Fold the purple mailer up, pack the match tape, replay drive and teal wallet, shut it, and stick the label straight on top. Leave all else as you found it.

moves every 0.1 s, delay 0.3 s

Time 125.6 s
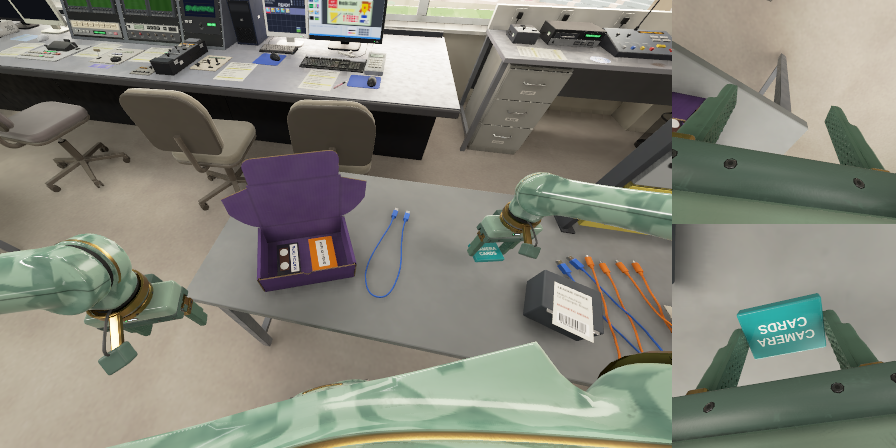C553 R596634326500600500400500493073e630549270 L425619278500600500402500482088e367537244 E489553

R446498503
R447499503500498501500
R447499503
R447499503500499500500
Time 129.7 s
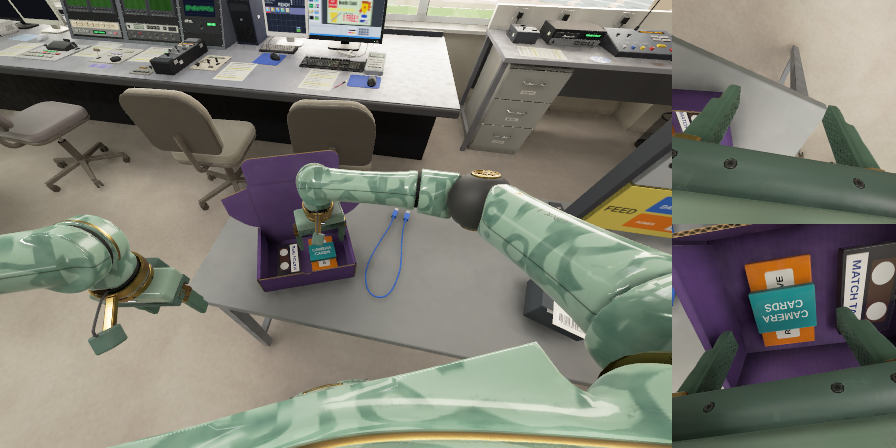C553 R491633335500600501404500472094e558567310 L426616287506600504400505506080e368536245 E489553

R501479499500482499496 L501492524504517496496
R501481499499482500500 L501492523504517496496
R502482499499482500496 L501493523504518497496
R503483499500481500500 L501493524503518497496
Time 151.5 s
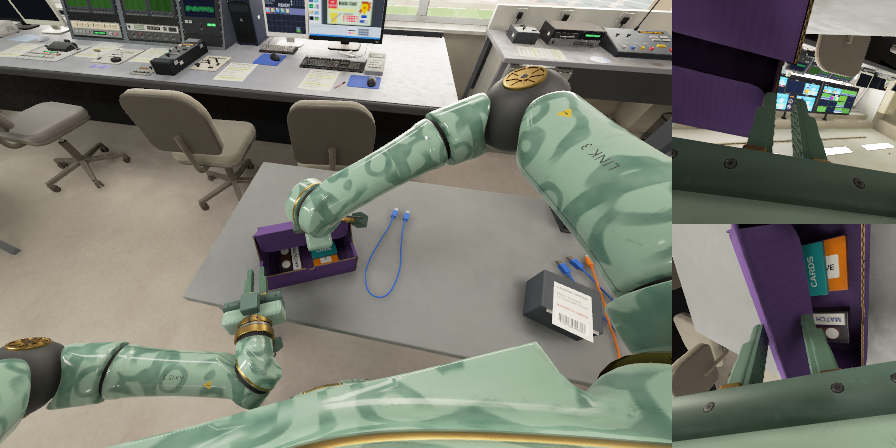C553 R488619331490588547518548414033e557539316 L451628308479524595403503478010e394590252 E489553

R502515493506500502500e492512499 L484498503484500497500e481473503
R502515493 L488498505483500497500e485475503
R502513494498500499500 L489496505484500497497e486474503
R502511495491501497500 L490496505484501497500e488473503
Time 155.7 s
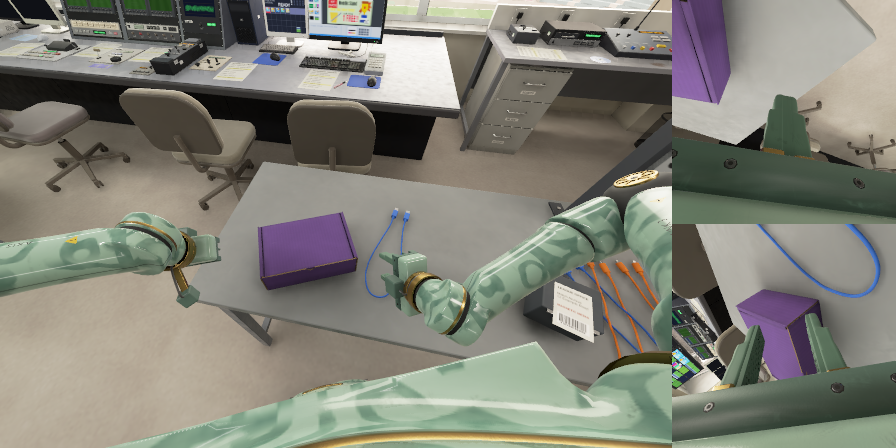C553 R531626311471563572509577436042e608562294 L428622315492591541402500480000e374550255 E489553

R535499491517499506500e521498465
R532499491515499505500e515498473
R525499492512499504500e509500481
R514499496507499503500
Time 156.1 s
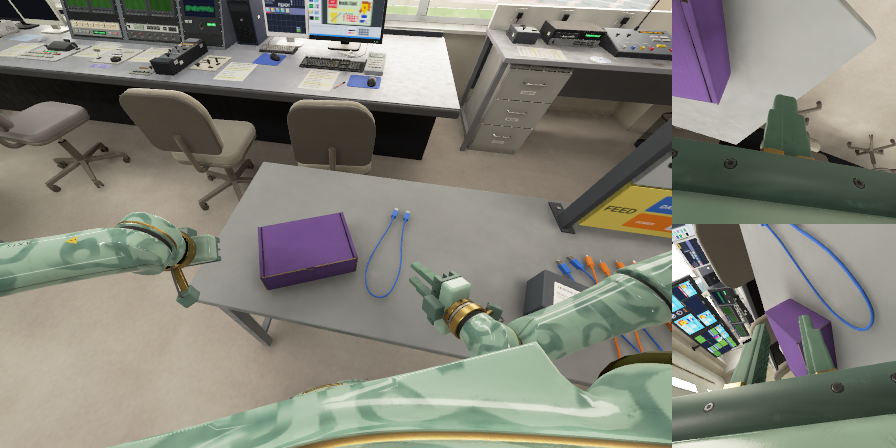C553 R547627307466540585502591458030e623563275 L428622315492591541402500480000e374550255 E489553

hold
hold
hold
hold
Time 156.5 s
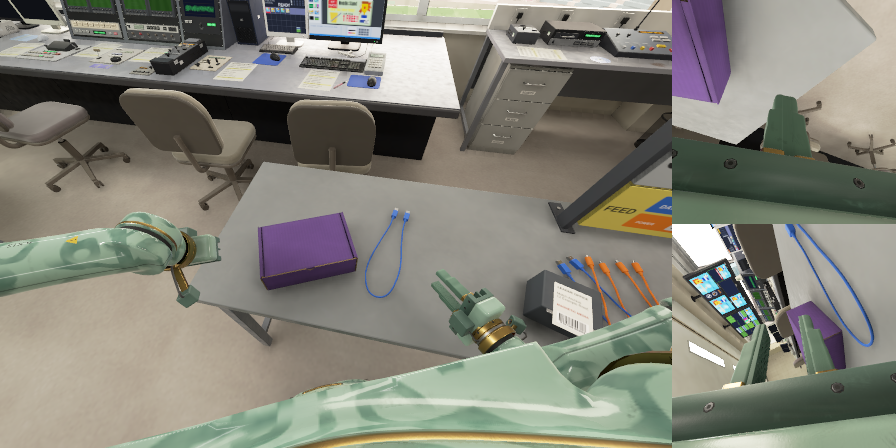C553 R558627304463522590496597475030e628563266 L428622315492591541402500480000e374550255 E489553

hold
B499498497
B497492489
B495483477
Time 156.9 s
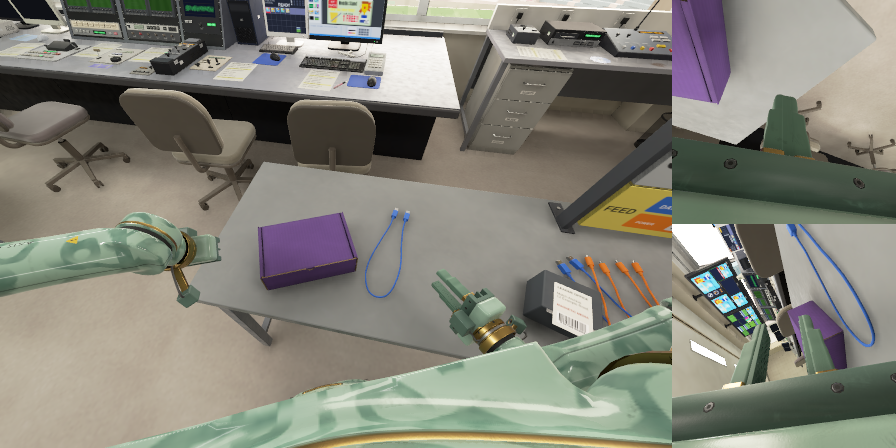C553 R558627304463522590496597474030e628563266 L428622315492591541402500480000e374550255 E489553

B492475466
B489469457
B487464450
B486461446
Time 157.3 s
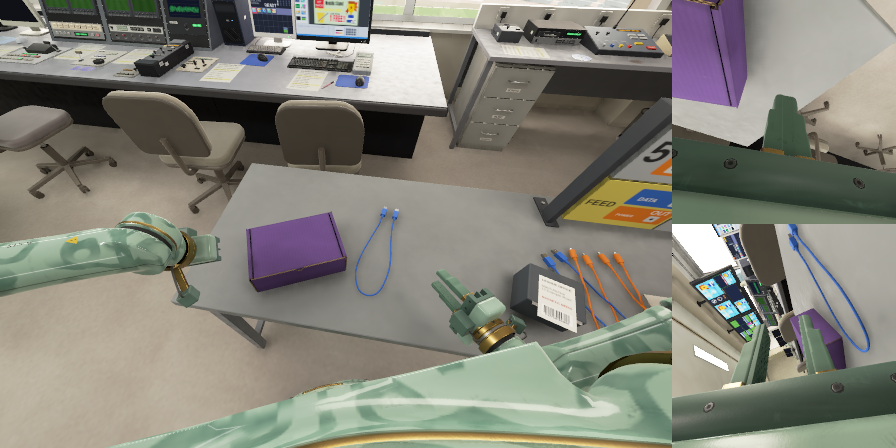C553 R558626304463522590496597474030e626563268 L428622315492591541402501480000e373550254 E489553

B485461445
B485461445
B487464450
B489469456
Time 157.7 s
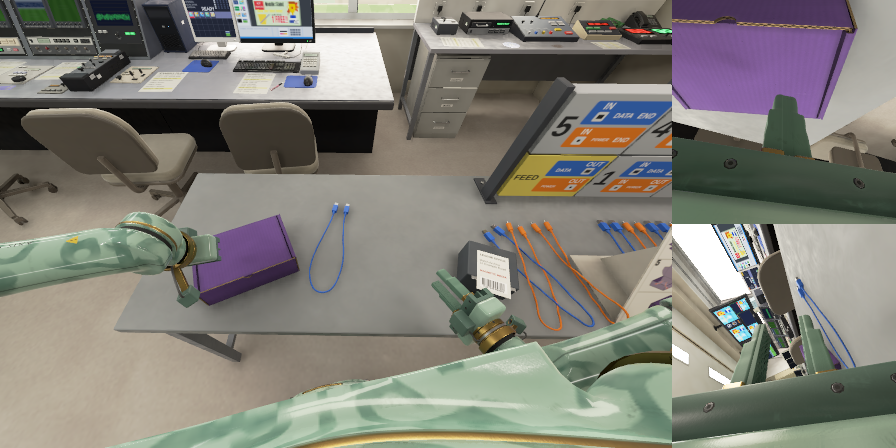C554 R558627304463522590496597474030e628563266 L428622315492591541402500480000e374550255 E489553

B491475465
B494483476
B497491488
hold
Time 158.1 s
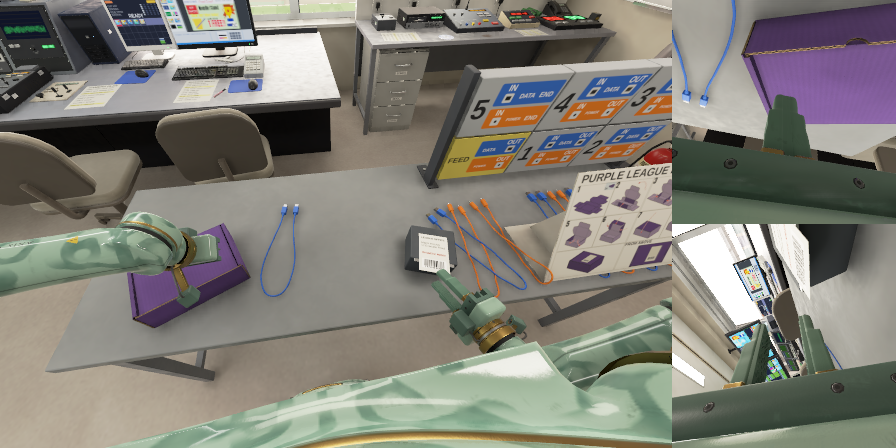C553 R558627304463522590496597474030e625563268 L428622315491591541402500480000e371550254 E489553

hold
hold
hold
R501502501
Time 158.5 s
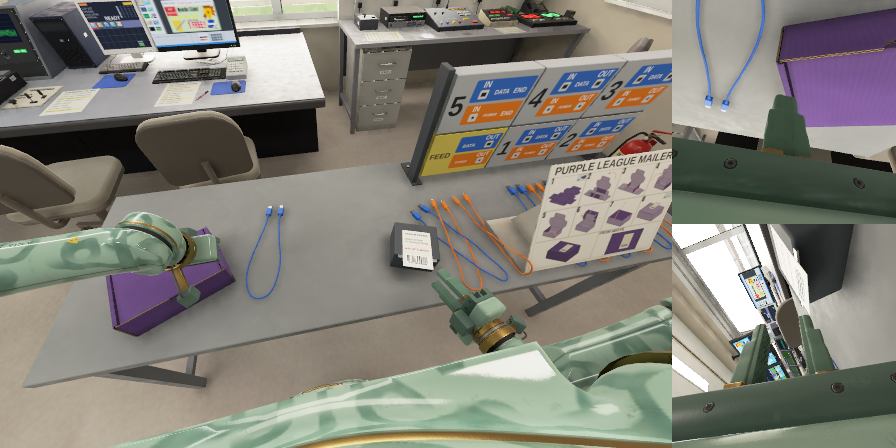C553 R558627304463522590496597474030e628563266 L428622315492591541402500480000e374550255 E489553

R498511507
R495521514
R493522520
R492517523
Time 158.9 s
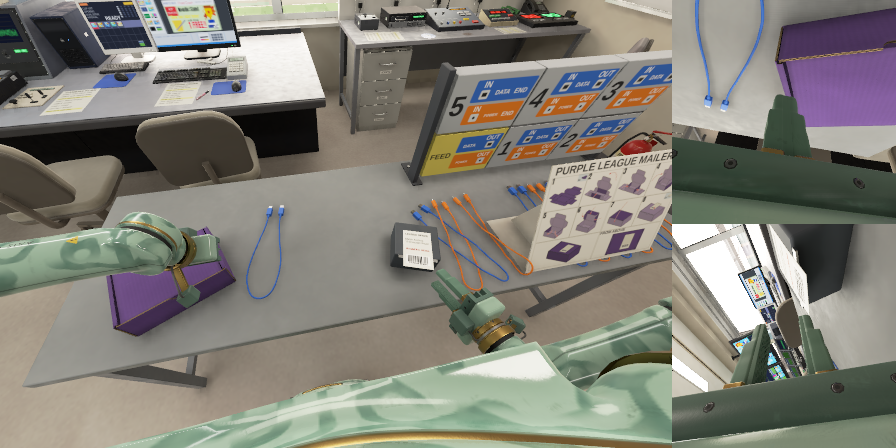C553 R558628305463522590496597475030e628563266 L428622315492591541402500480000e374550255 E489553

R492510523500501500500
R493505519500501500495
R496501511
R498500504
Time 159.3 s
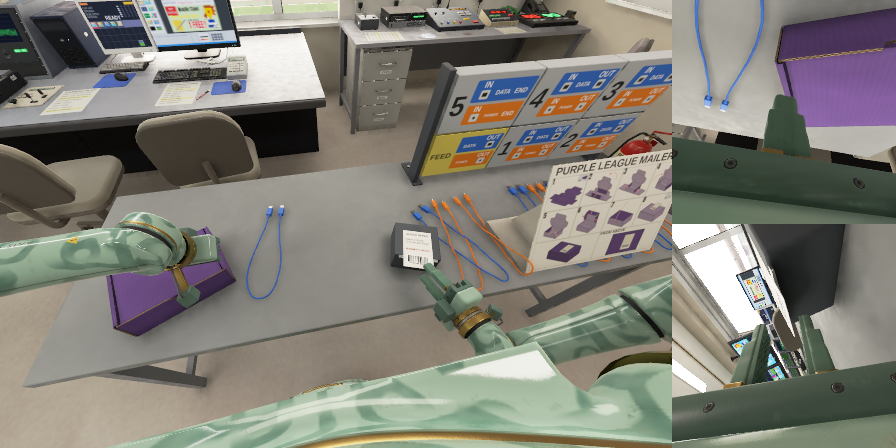C553 R555636314463522590496597475030e623569271 L428622315492591541402500480000e374550255 E489553

hold
R500499500
R500499500500500500495
hold
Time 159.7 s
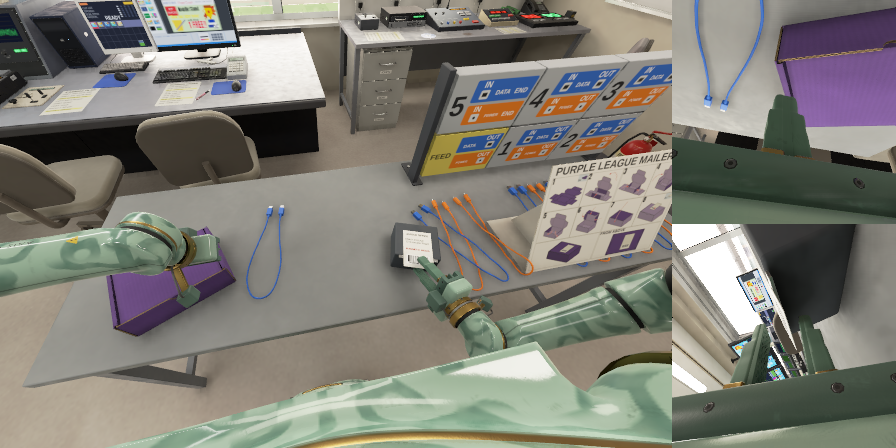C553 R553637318463522590496597475025e621571273 L428622315492591541402500480000e374550255 E489553

R501500499500500500495
hold
R500500500500500500495
hold
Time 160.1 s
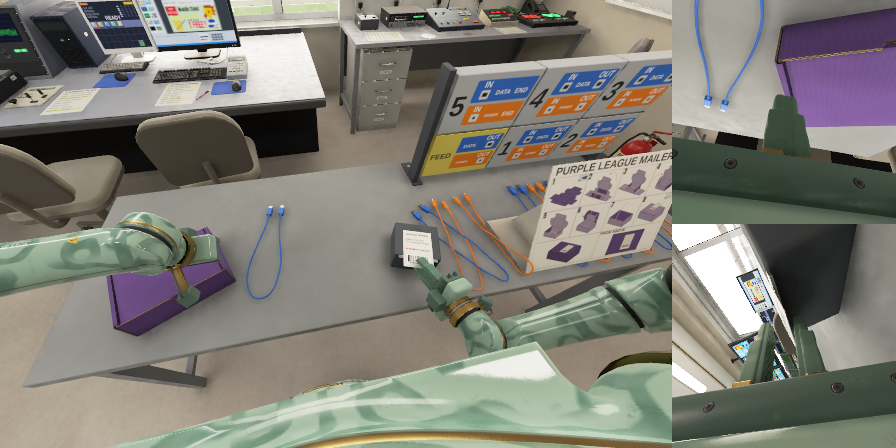C553 R553637318463522590496597475015e621570273 L428622315492591541402500480000e374550255 E489553

R500499500500500500497
hold
R500500499500500500497
hold
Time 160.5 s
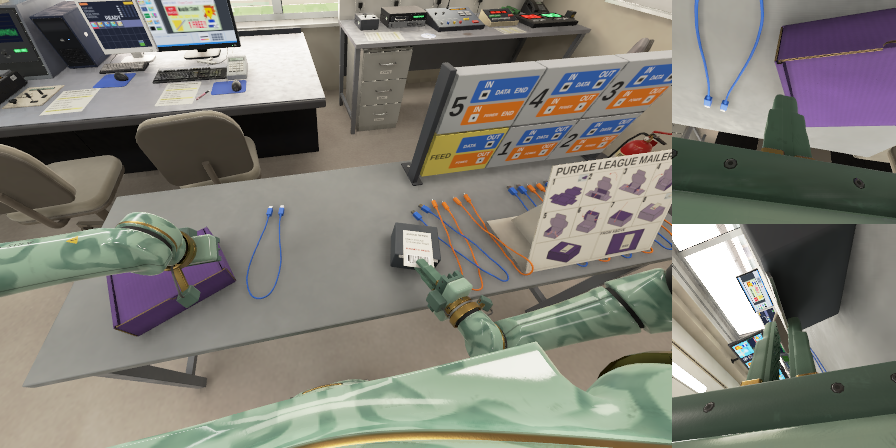C553 R553637318463522590496597475004e621570273 L428622315492591541402500480000e374550255 E489553

R500501500
R500494504e502493503
R501485509e506485503
R502476516e508481501
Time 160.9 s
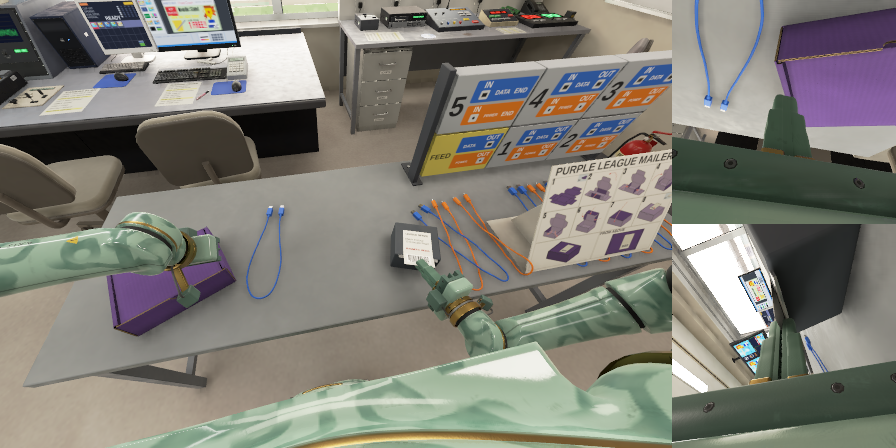C553 R554636319464521591496597476000e621570273 L428622315492591541402500480000e374550255 E489553

R502474519
R503473518
R503473518
R502473517
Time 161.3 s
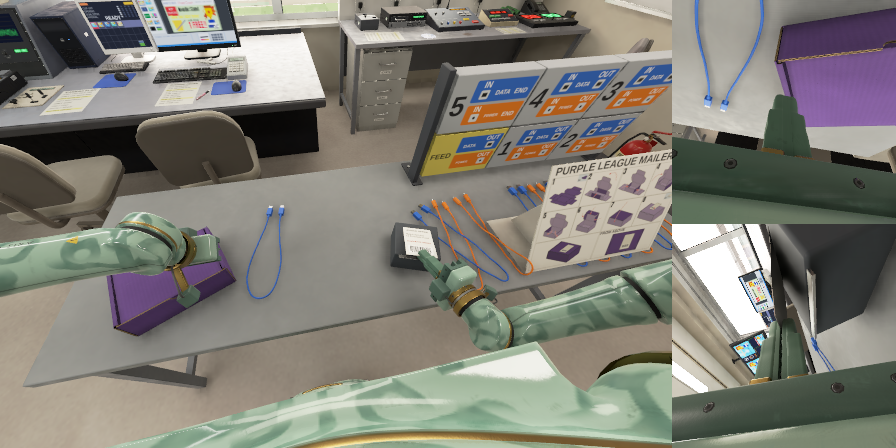C553 R554629323464522590496597475000e623565273 L428622315492591541402500480000e374550255 E489553

R502472516
R502471513
R501472509
R500482504
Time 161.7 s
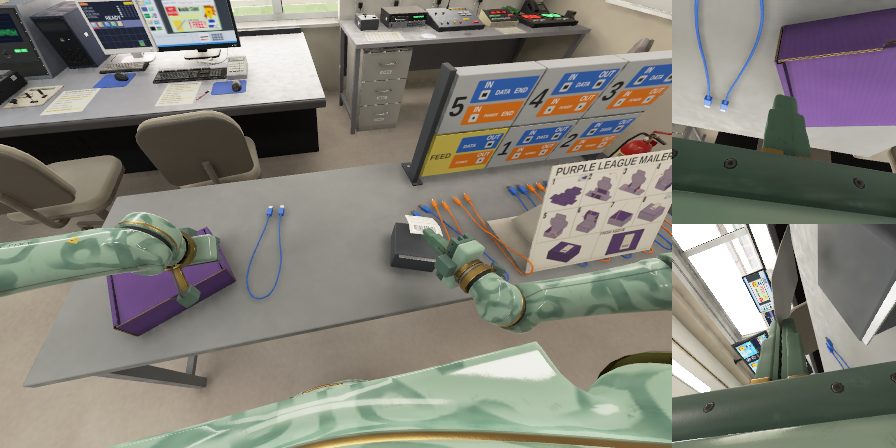C553 R556615332463522590496597475000e628555270 L428622315492591541402500480000e374550255 E489553

R500494501
hold
hold
hold
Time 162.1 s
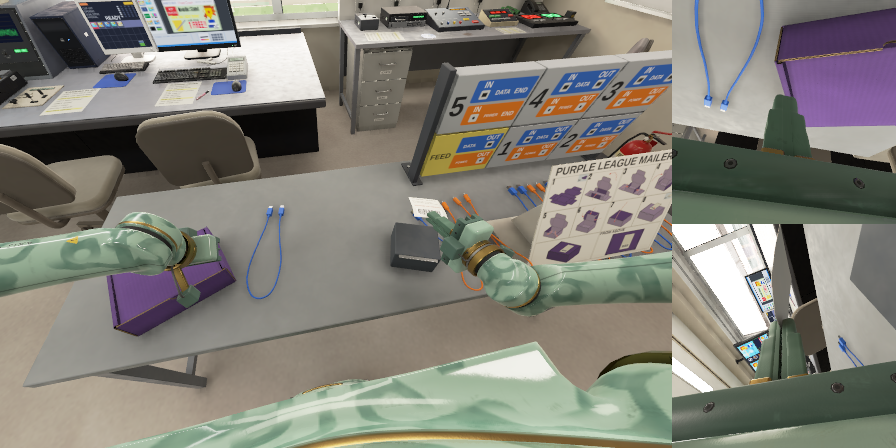C553 R556608334463522590496597475000e630551268 L428622315492591541402500480000e374550255 E489553

hold
hold
R500501500
hold
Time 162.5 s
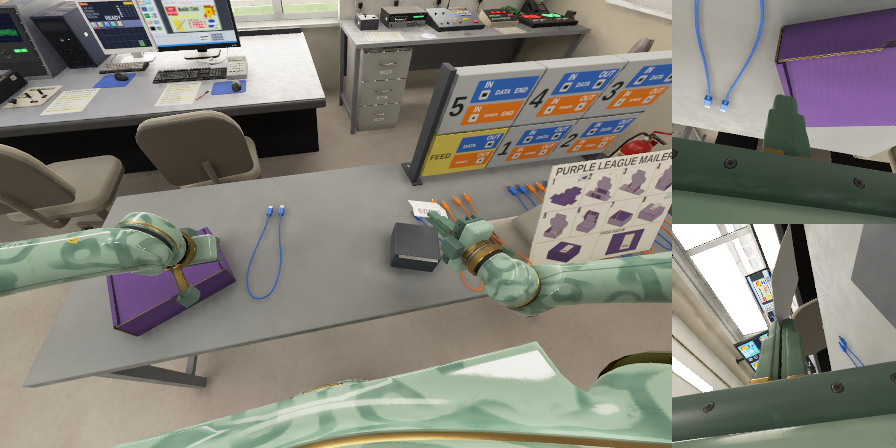C553 R556608334463522590496597475000e630551268 L428622315492591541402500480000e374550255 E489553

hold
hold
R482500498500498500500 L504500505502508500500
R463500497500495500500e486513523 L509501511503515501500
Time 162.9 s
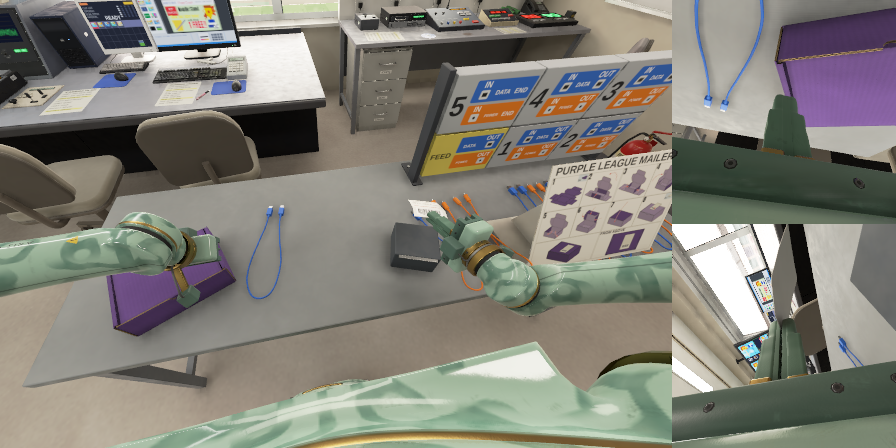C553 R556608334463522590496597475000e630551268 L428622315492591541402500480000e374550255 E489553

R452500496500494500500e480516530 L510501513504517501500
R446500496500493500500e474519533 L511501513504518500500
R445501495500493500500e471520532 L510501512504518500500
R445501495500493500500e468520530 L510501511504518500500
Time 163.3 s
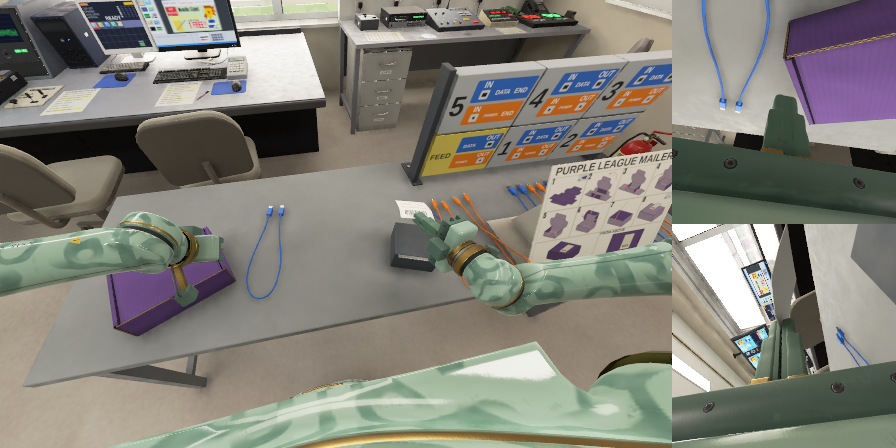C553 R545608334459522589497597475000e627554273 L430622318497589545400500494000e374551255 E489553

R445501495500493500500e465520528 L510500512504518500500
R444500495500492500500e463517526 L511500512505518500500
R444500494499492500500e461515524 L511500512505518501500
R446500495499493500500e459514522 L510501511504518501500
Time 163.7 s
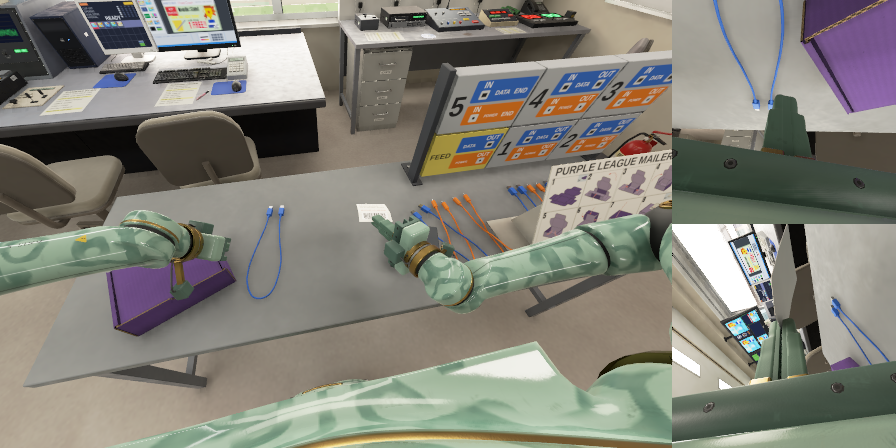C553 R521609332450522584500597475000e614563287 L435623324510586549402499522000e375551256 E489553

R449501495500493500500e460512518 L511501511504518500500
R453500496500494500500e462508515 L511501511504518500500
R461500496500495500500 L510500510504518501500
R469500496500495500500 L510500510504518501500
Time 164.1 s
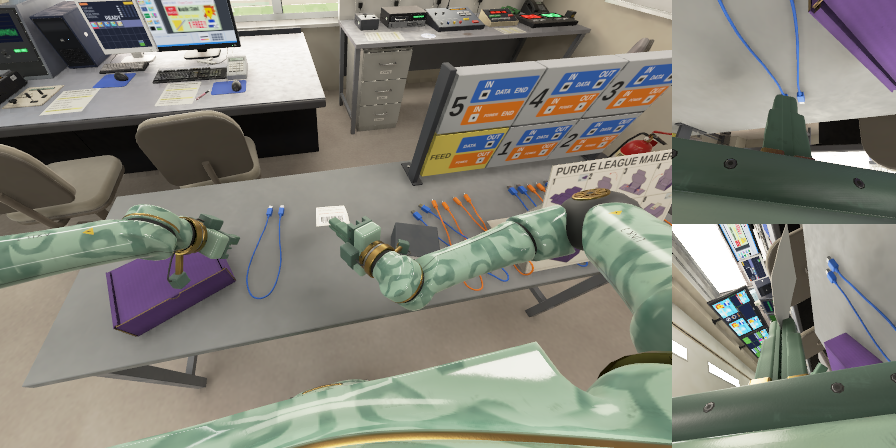C553 R496609330441522578503597474000e597570298 L440623329523583551412495548000e376551257 E489553

R484500498 L511501510504518500500
R496499499 L511501511504518500500
L511501510504518501500
L510500509504518501500
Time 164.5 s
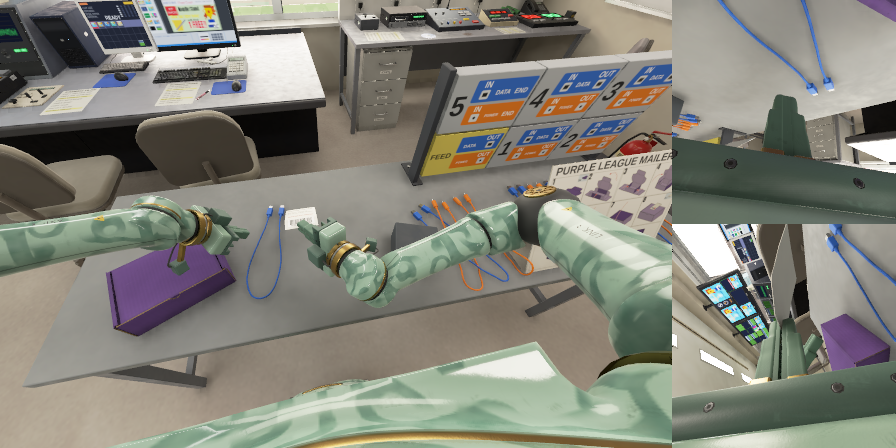C553 R480609329435522573504597475000e583574303 L445624334536580547429491570000e378550261 E489553

L510500510504518500500
L510501510504519500500
L511501509505519501500
L510500508505517501500
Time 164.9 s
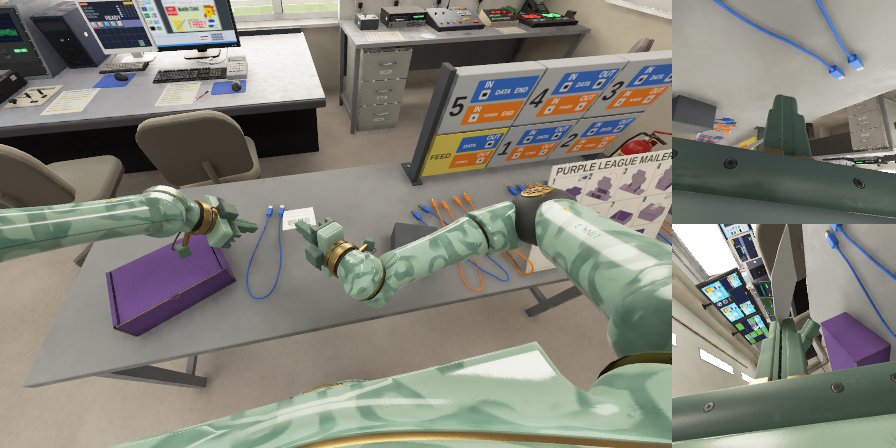C553 R479609329435522573504597474000e582574304 L450624339549578540453485587000e383549267 E489553

L506500505503510500500
hold
hold
L500499499500500500500
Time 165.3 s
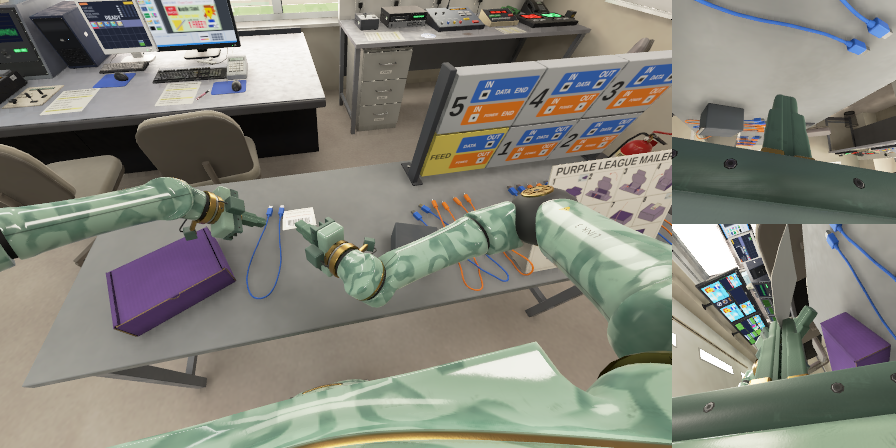C553 R480609329435522573504597474000e582574304 L454625343557576532474480594000e386555269 E489553

hold
B500501501
B502504508
B505511522
R498500500 B507520538
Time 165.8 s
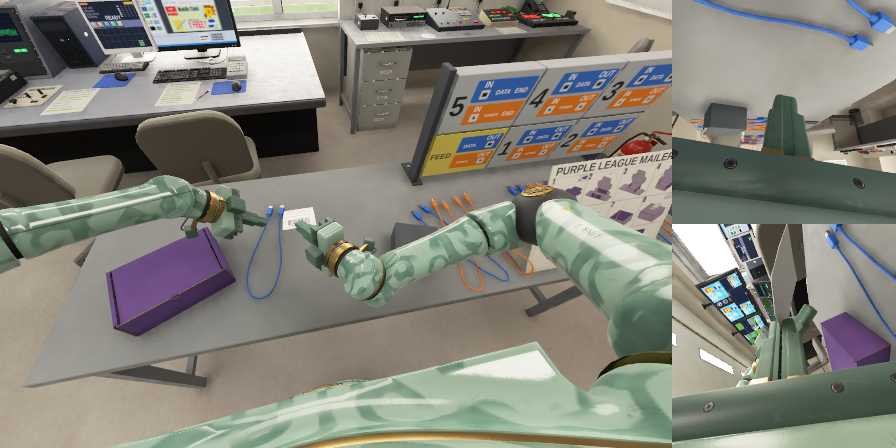C553 R480609329435522573504597474000e582574304 L454625343557576532475479595000e386555269 E489553

B509527551
B511532560
B512535566
B512536568
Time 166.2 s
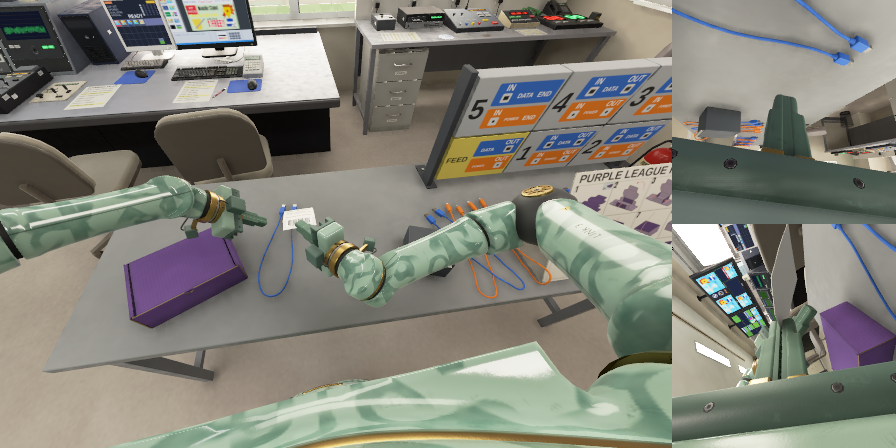C554 R479609329435522573504597474000e577574306 L454625343557576532475479595000e383555267 E489553

B512535566
B511532559
B509527550
B507520537
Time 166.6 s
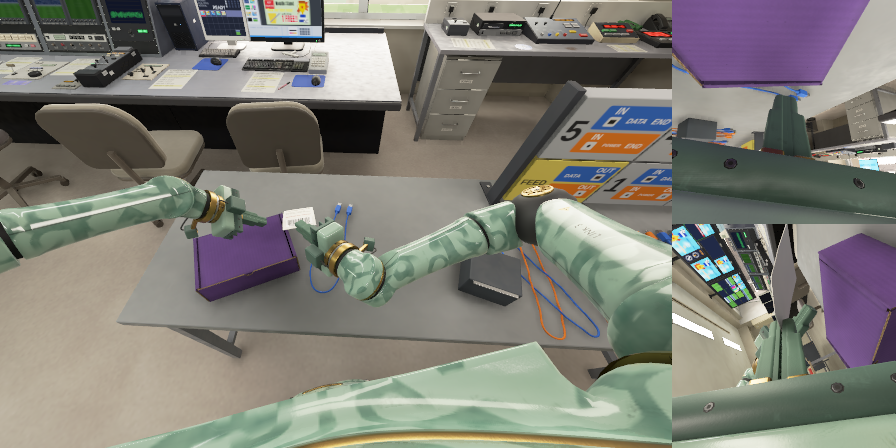C554 R479609329435522573504597474000e578574306 L454625343557576532475479595000e383555267 E489553

L502499499 B504512523
hold
hold
hold
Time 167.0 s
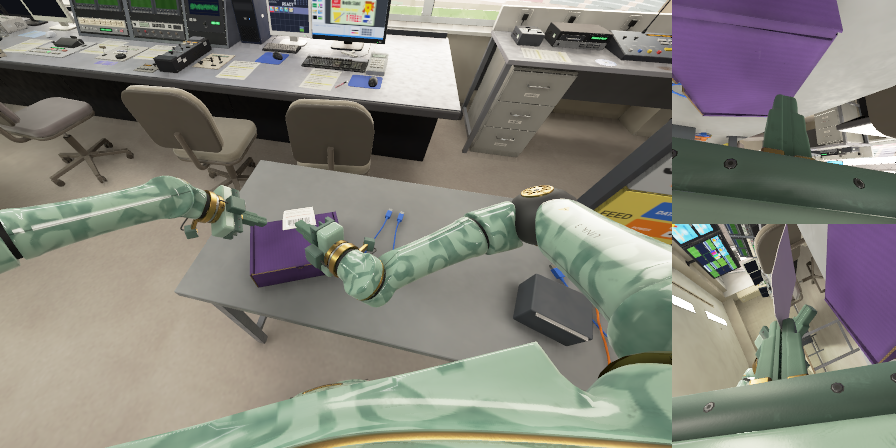C553 R480609329435522573505597474000e582574304 L454625343557576532475479595000e386555269 E489553

hold
hold
hold
hold
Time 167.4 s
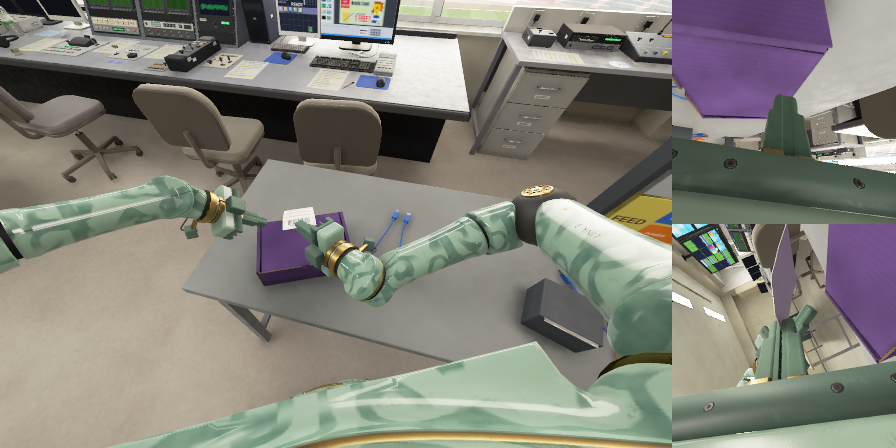C553 R479609329435522573504597474000e581574304 L454625343557576532475479595000e386555269 E489553

hold
hold
R500513499
R500526499
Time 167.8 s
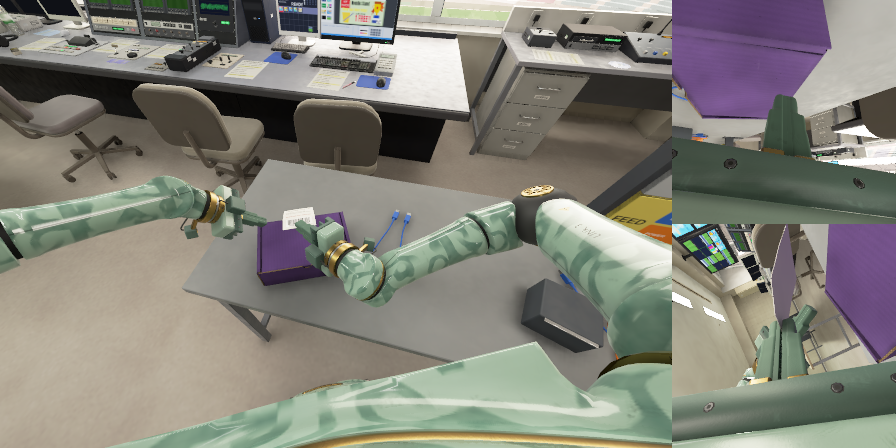C553 R479609329435522573504597474000e582574304 L454625343557576532475479595000e386555269 E489553

R500530499
R500529498e493511495
R501523496498500499500
R501515495495500499500 L502500500
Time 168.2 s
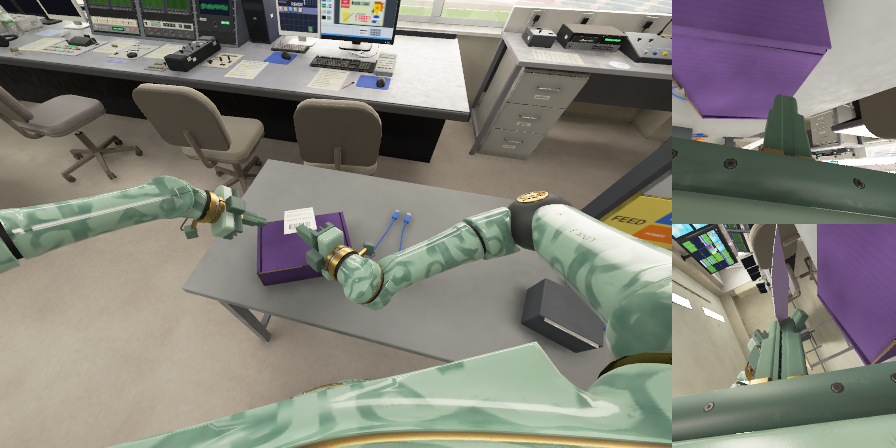C553 R479617329435522573504597475000e580578301 L454625343557576532475479595000e386555269 E489553

R501515496490500498500 L513502503
R501515498485500497500 L526505507
R501513499483500496500 L535506509
R501511498483500496500 L536507510
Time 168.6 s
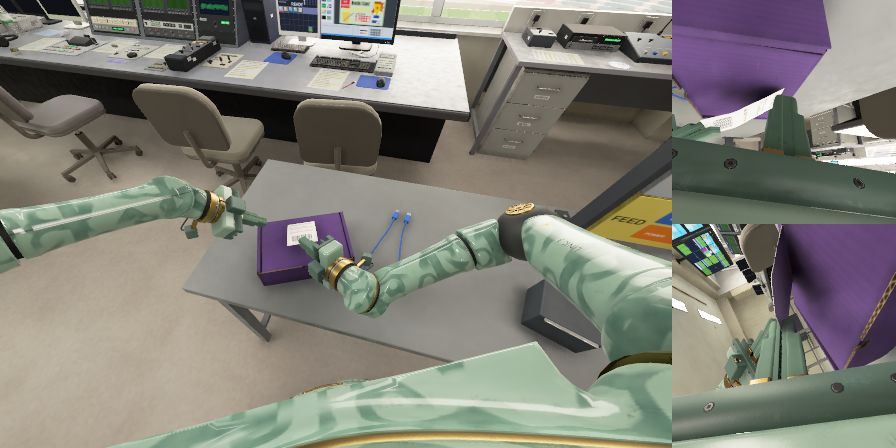C553 R480626328436527572505595469000e579580301 L455625343557576532474479594000e388555271 E489553

R500505499490500498500 L533509509
R500501499 L528510507500500501500e524503515
L521511504e519503511
L515512503e515507506
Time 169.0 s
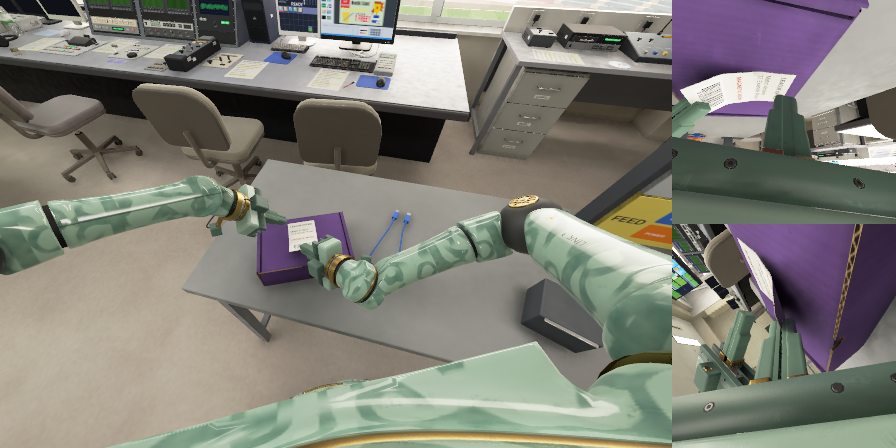C553 R480632327437545564509586449000e579577302 L468628347557576531475480595000e396557277 E489553

L508513501e510509502
L502512500e505509500
Re498497503 L500508499e502506499
Le502504499
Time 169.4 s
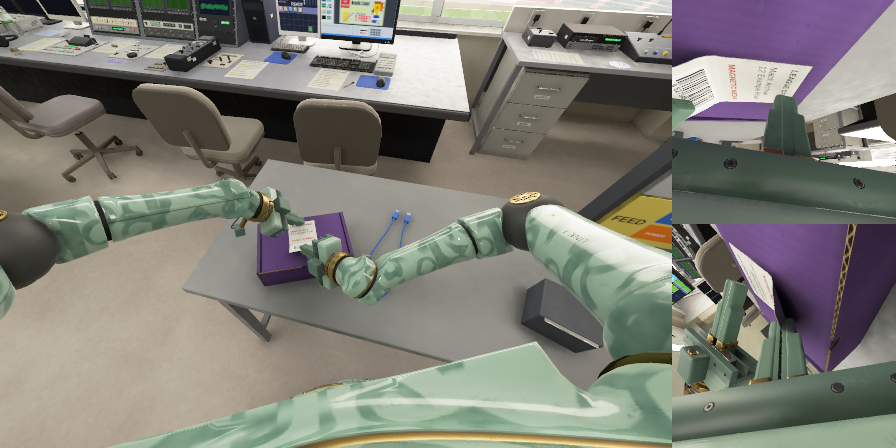C553 R480632327437547563510584447000e579577303 L478634349557576531475480595000e406561282 E489553

hold
hold
R500501499499500499514
R500500499
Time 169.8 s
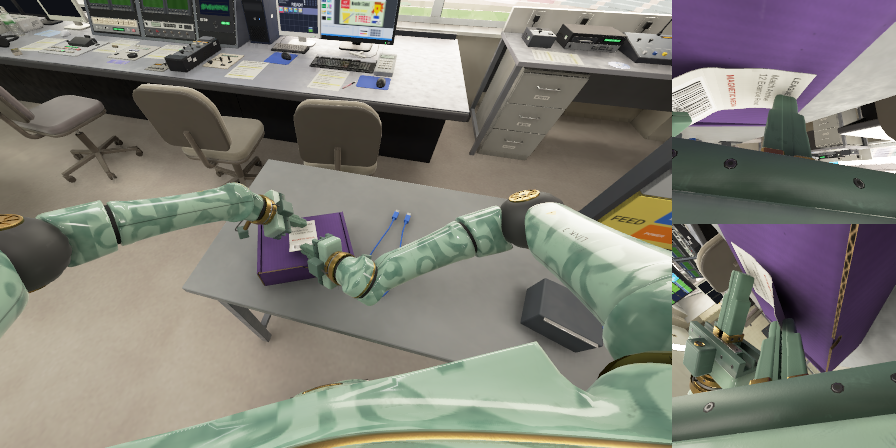C553 R480632328437546563509584447000e579576304 L478635350557576532475479594000e406562282 E489553

hold
hold
R500500500
R501499494
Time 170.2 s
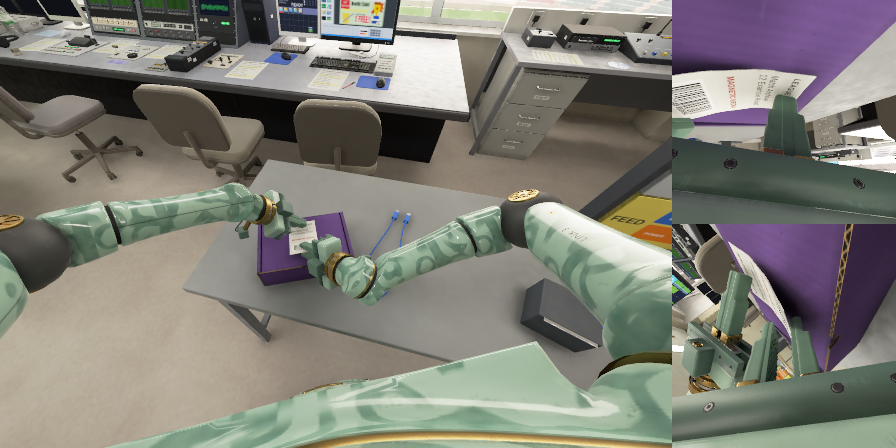C553 R480632327438547562510584447014e579576304 L478635350557576532475479594000e406562282 E489553

R502499489
R503499487
R503498489499500500494
R499493501494500499500
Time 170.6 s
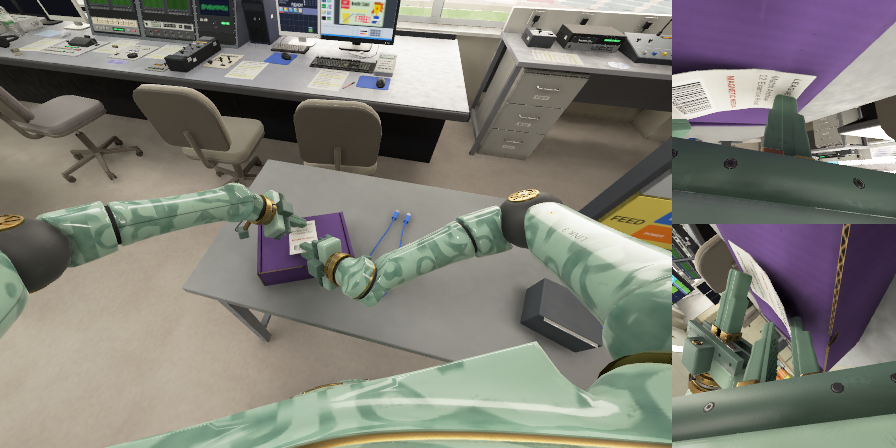C553 R480632325438547562510584447014e579577303 L478635350557576532475479594000e406562282 E489553

R495490514488500498494
R492494526487500497500
R490502533489500497500
R491508531493500499500e486484511
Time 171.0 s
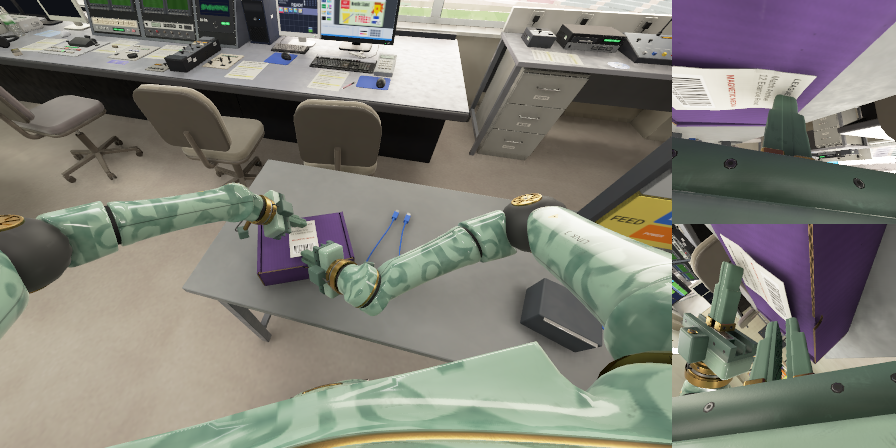C553 R480630324438552559511580441000e579573305 L478635350557576532475479594000e406562282 E489553

R495511523497500500500
R498512512
R500513502
R502509492
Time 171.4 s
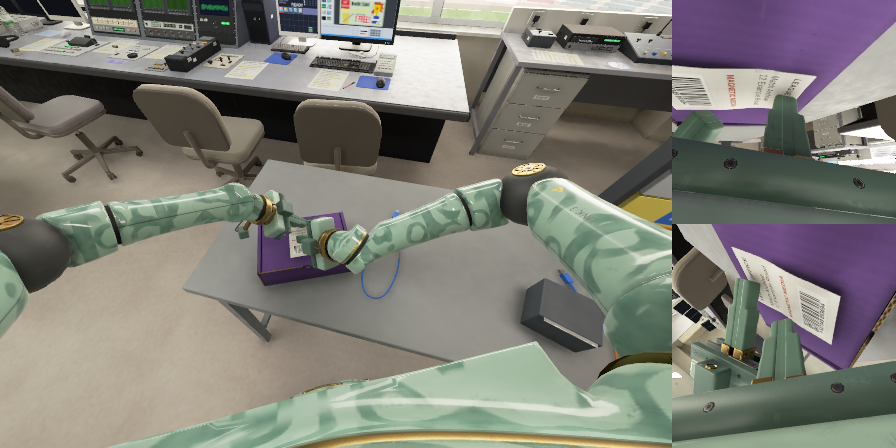C553 R477631335440561552513571431000e575566309 L479635350557576532475479594000e406562282 E489553

R504506484
R505507476
R505506474
R505506475
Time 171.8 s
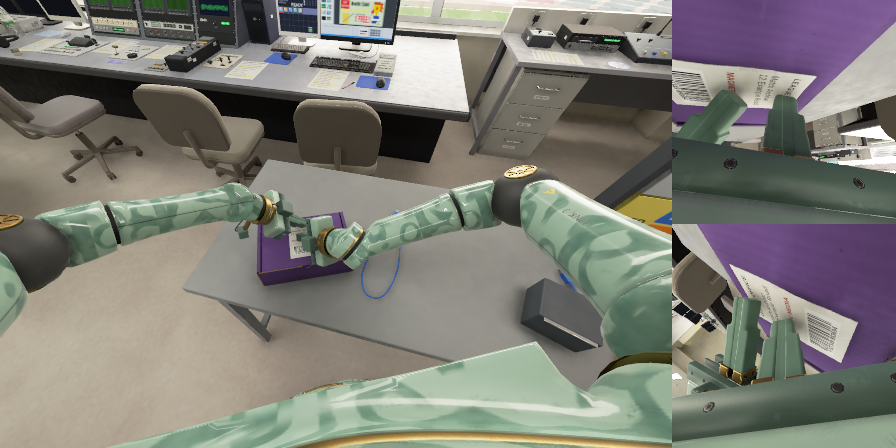C553 R476634337439560553512572432000e575569308 L479635349557576532475479594000e406562282 E489553

R504506478 L500507499
R503506485 L501506492
L503505484
L504505480
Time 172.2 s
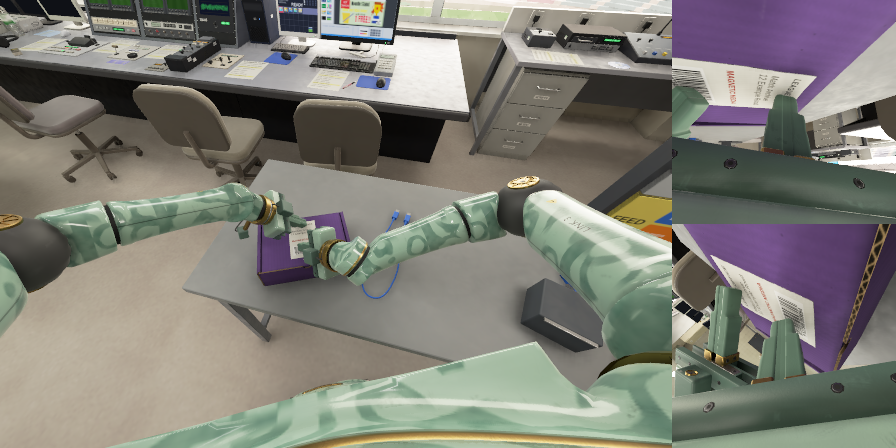C553 R478634329439559553512573432000e577573306 L479635349557576532475479594000e406562282 E489553

L504506478
L503506484
hold
L501505494
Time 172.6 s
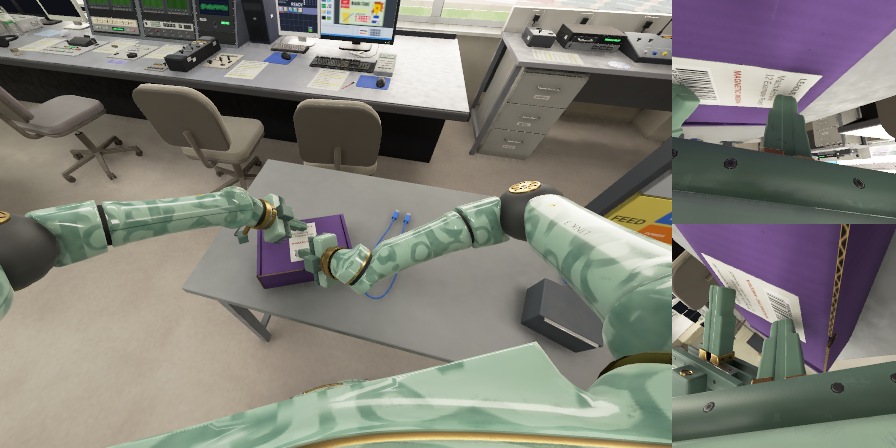C553 R478635325439560552512572431000e577573306 L479635344557575533474478594000e403559281 E489553

hold
R501502500499500499510 L500503495499501500510
R506491501499500499507e504489505 L495492495499501500507e494490499
R513479503500500499519e513480506 L489481492498501501514
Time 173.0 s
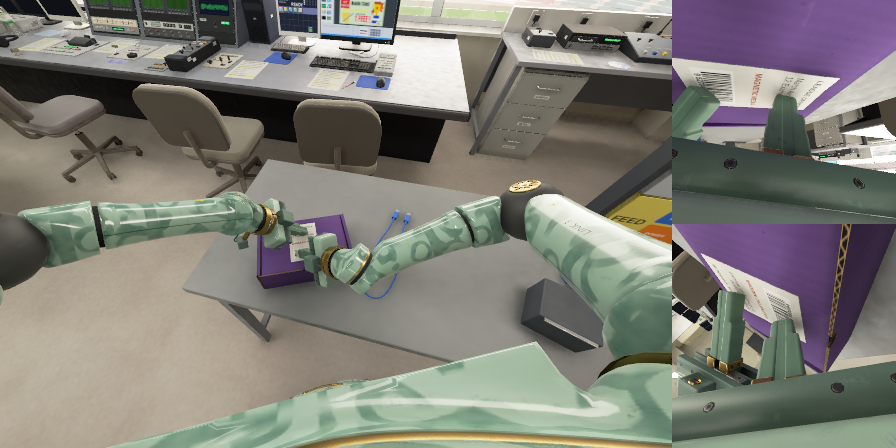C553 R478635325439560552512571431000e577573306 L480635342557575533474478594000e402558281 E489553

R525473505500500500500e526476502 L475472494
R537475507500500500535e538474496 L463474491499500500519
R544477508e544473490 L456477490
R547480509500500500540 L454480490500500500516
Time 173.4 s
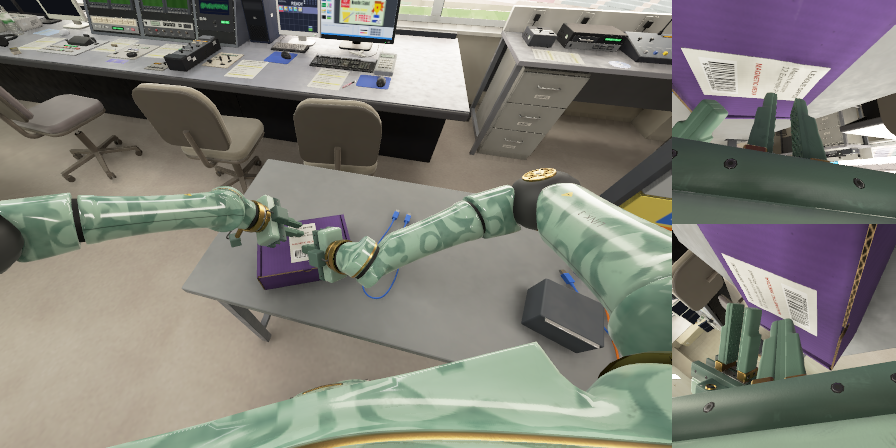C553 R485627326440561551513571431000e584565307 L474628340556576532475479595019e396552278 E489553

R546482509500500500517 L454482491
R544483509500500500517 L456482491500501499509
R538485508 L462485492
R529489505 L471489494
